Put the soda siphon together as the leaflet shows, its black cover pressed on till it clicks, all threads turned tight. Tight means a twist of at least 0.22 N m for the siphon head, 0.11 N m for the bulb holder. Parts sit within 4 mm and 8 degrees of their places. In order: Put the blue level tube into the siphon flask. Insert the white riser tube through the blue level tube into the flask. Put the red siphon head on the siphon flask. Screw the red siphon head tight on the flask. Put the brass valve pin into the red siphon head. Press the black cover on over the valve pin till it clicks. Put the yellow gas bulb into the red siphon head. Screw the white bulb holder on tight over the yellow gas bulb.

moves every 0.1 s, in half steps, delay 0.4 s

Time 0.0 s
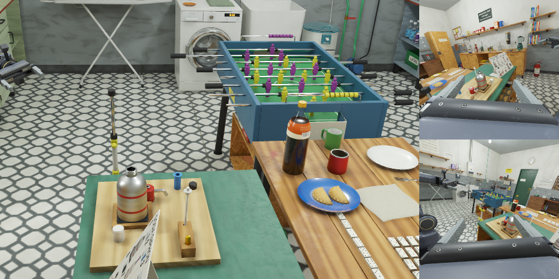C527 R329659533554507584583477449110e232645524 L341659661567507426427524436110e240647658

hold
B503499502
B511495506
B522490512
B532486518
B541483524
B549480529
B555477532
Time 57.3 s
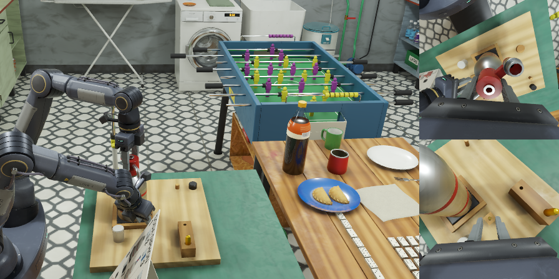C527 R459737564523587543589500454028e388645504 L444700591500600500543500590051e373644624

L498500499500606500500
L498500499500600500500
L498498499500586500500
R503512505 L498498499500570500500
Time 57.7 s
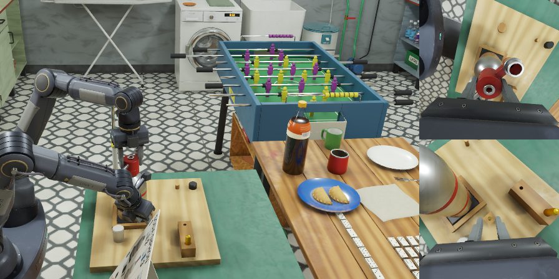C527 R459737564523587543589500454028e388645504 L444700591500600500595500531051e375646627

R505530510 L498498499500554500500
R507538513 L498498499500540500500
R505536512 L498498499500528500500
R503524509 L497498497500520500500
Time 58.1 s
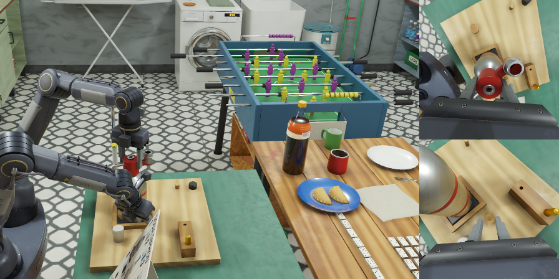C527 R459737564523587543589500454028e388645504 L444701591500600500592500460051e377647630

hold
hold
hold
R498498499500500500472 L497498497500508500513
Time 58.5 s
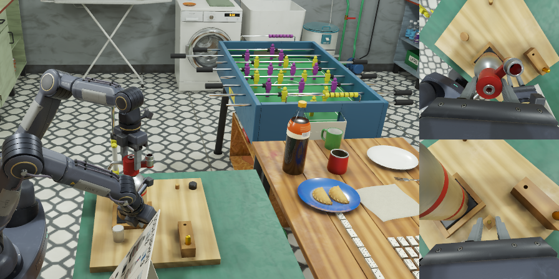C527 R460744566522587543589500453028e393647506 L444701591500600500576500435051e378648631

hold
hold
hold
L499500502
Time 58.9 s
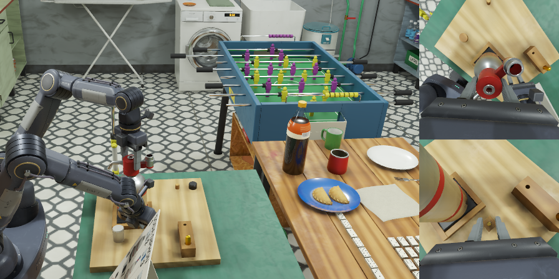C527 R461745567522587543589500454028e394648507 L444701591500600500575500433051e378648631

hold
L497498501
R498486499 L497476501
R498468499 L497448501
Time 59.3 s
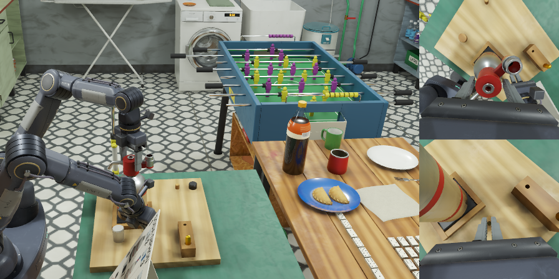C527 R461745567522587543589500453008e394648507 L444700590500600500573500431064e378648631

R497444501501498498500 L500430515503504497500
R497426501500496500500 L505426533507510492500
R495410503500494500500 L512458564510516488500
R494402505500492500500 L517504589512520487500
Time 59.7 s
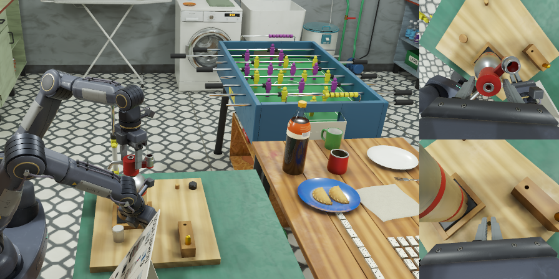C527 R461743567522587543589500453008e393647507 L445697591500600500572500431064e378648631

R493400508500492500500 L521540601512520487500
R492400512500492500500 L525552596510520486500
R489400515500492500500 L534558588511522485500
R486402517500492500500 L544560581512522483500
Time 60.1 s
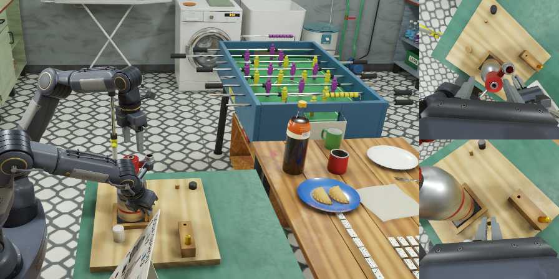C527 R460727567521587544590500457008e387644505 L447687600506600505566500425064e376647631

R484404524500492500500 L557562572510522482500
R479408533500492500500 L569562561507520483500
R471416547500492500500 L578562551507520483500
R463428558500492500500 L584560541508522481500
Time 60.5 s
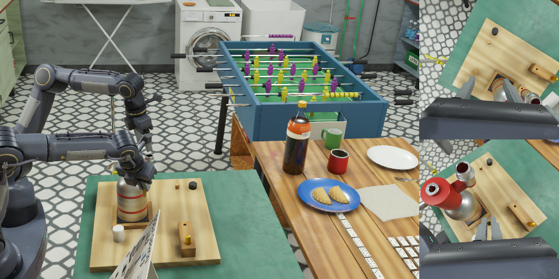C527 R458705570519587545593500462008e381642504 L454698621518598511553500415064e370646640

R456444568500492500500 L584564532508522481500
R452464573500492500500 L582572525506520481500
R461496557500494500500 L571578520504520480500
R477522535500496500500 L564588516504522480500
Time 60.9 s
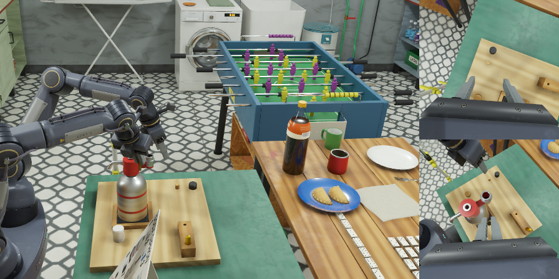C527 R454686578516587546595500468008e379641507 L469712634531594513539500408064e374650645

R490526512 L548582508503518482500
L531566501502512488500
R497500497 L515542498502506492500
L504514499501502496500
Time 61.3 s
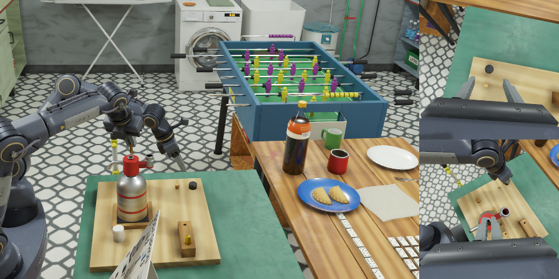C527 R445681591514588546596500472008e379640512 L486729640546588511523500403064e383658648

hold
hold
hold
hold
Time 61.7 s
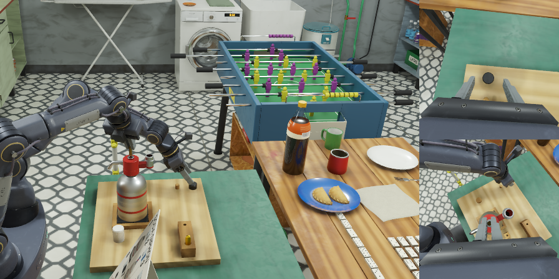C527 R445684592513588546596500473008e379640512 L492741640553584509516500401064e389664651

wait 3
R498502499
R498508499 L500502500
R498520499 L506518502
R498528499 L513534506
R498526499 L515540505
R499518497 L512534502
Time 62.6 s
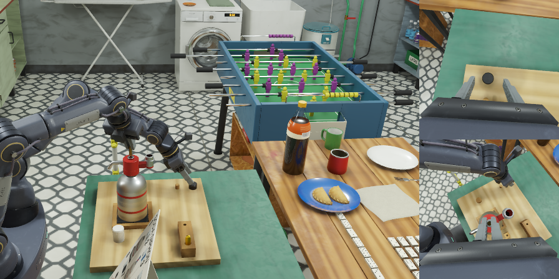C527 R445684592513588546596500473008e379640512 L492741640553584508515500401064e389664651

R497508497 L506518500
L500504500
hold
L498498499
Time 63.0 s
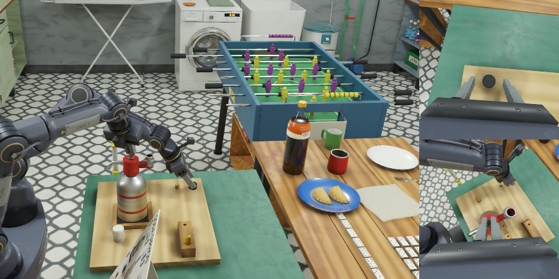C527 R445689592513588546596500473008e379640512 L495747641553584508515500401064e392668651

R498500499500500500530 L500498500500500500460
L498498499500500500460
L498498499500500500460
hold
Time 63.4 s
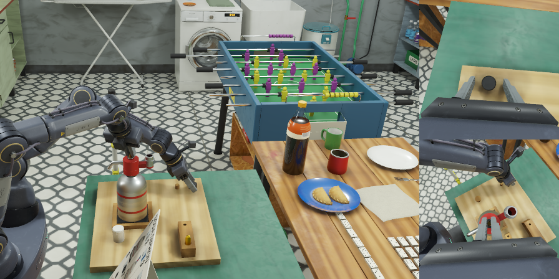C527 R445691592513588546596500473008e379640512 L496750641553584508515500401064e394669651

L499498497500500500460
L499498497500500500462
L498498499
hold
